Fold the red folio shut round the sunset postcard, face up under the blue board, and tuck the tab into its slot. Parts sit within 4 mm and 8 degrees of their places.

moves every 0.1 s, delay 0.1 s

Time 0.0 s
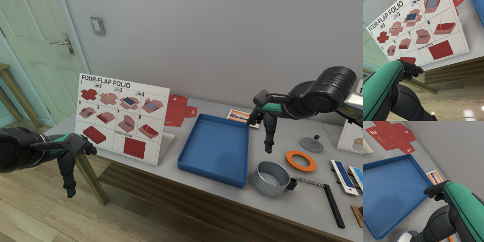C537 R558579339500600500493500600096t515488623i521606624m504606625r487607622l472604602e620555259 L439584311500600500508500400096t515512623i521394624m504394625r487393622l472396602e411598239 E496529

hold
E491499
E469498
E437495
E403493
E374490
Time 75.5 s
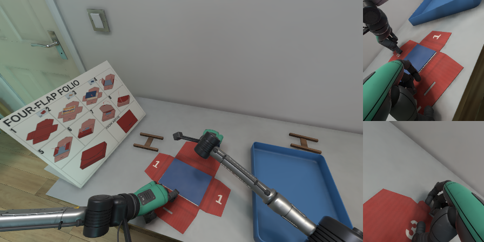C544 R526639354505599513533486593022t516522606i516574609m506544574r490540566l479539560e573595261 L485638295513599510422517439034t516487609i515420610m506457574r490460566l479461559e383560259 E504538

R499503498i501494498
Rt500499501
hold
Rt500499501i500497499
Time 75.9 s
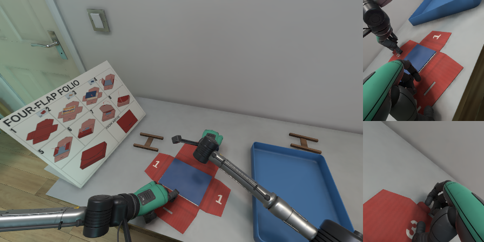C544 R526639354507598518533481592020t516522606i517570607m506544574r490540566l479539560e573596260 L485638295513599510422517439034t516487609i515420610m506457574r490460566l479461559e383560259 E504538

Lt498497499
Ri500498500
Ri500499500
Rt501498501i500500501
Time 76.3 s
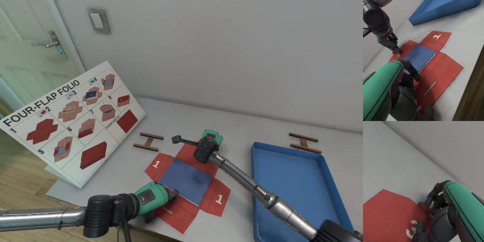C544 R526639354507598518533481592020t516522606i517570606m506544574r490540566l479539560e573596260 L485638295513599510422517439034t516487609i515420610m506457574r490460566l479461559e383560259 E504538

R499503498498500501500
R498502497496499502500i500500501
R497502496494500502500
R497502495492500502500t500499500i500499500
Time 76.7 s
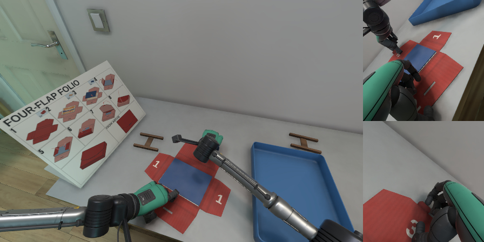C544 R525639353505599516533483593022t517521607i517572607m506544574r490540566l479539560e573596260 L485638295513599510422517439034t516487609i515420610m506457574r490460566l479461559e383560259 E504538

R497502495491500503500t500500499i500498500
R497503495489499504500t499501499i500497500
R497505495488500504500
R498504497488500504500i500498501 L501500501
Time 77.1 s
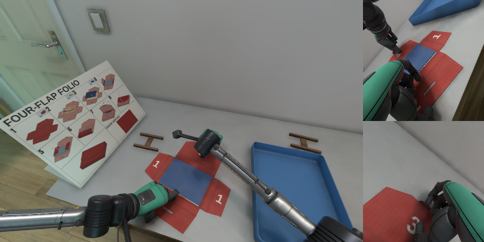C544 R524638351501600505533495594023t517521606i517573607m506544574r490540566l479539560e572595261 L485638295513599510422517439033t515486609i515420610m506457574r490460566l479461559e383560259 E504538

R498502498492500503500e499496507 Lt500499500
R499501498
R500497498496500501500 L500499499t501499500
R500491499492500502500 L499499498t501500500
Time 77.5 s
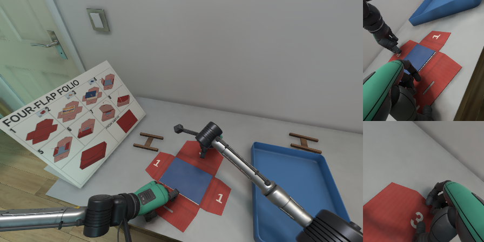C544 R524639350497600494534506594022t516521606i517572607m506544574r490540566l479539560e571594263 L485638295514599510422517439032t515485609i515420610m506457574r490460566l479461559e383560259 E504538

R501485501491500503500 Lt501500500
R501483503492500503500i500501500 L499500498t500501500
R504488511495500502500 L499500498
R506495521497500501500 L499500498
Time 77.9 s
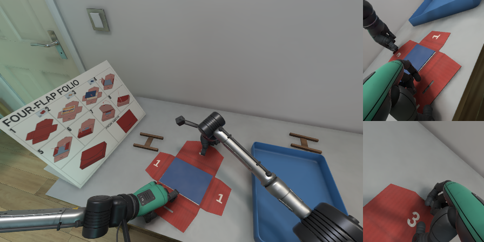C544 R524634349494598483533518593021t516521606i517571608m506544574r490540566l479539560e570592267 L485638295514599510422517440032t516485609i515420610m506457574r490460566l479461559e383560258 E504538

R506500519498500500500
hold
Lt500501500
hold
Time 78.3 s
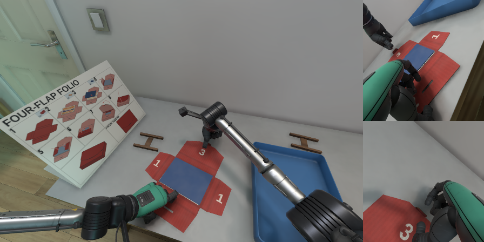C544 R526633356493598480533521592022t516521606i517572608m506544574r490540566l479539560e568588271 L484638294514599510422517440033t515486609i515420610m506457574r490460566l479461559e382560258 E504538

hold
R491509501 L500497501
R484517501500501500500 L501496502500501500500
R485517499 L502498502
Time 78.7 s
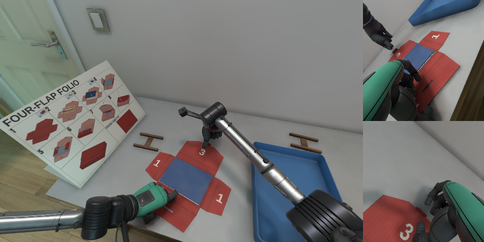C544 R524634356493598480533521592022t516521606i517572608m506544574r490540566l479539560e567589271 L484637294514599510422517440034t515487609i515420610m506457574r490460566l479461559e382560258 E504538

R493510497 L502503503
R497504495 L503504504
R497502493i500501500 L504502506
R497502494 L504499506
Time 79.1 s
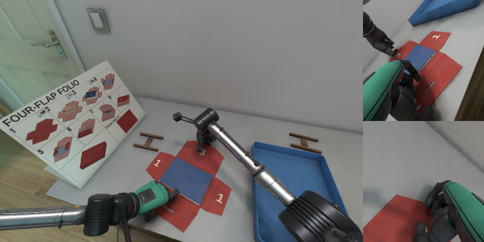C544 R520639355493598481534521592022t516521606i517572608m506544574r490540566l479539560e564590271 L485638296514599510422517440034t515487609i515420610m506457574r490460566l479461559e383560259 E504538

R497501495 L503499505
R498497496i500496499 L502496504t499497500
R498492496 L502492504
R497483495 L502486505e500492505
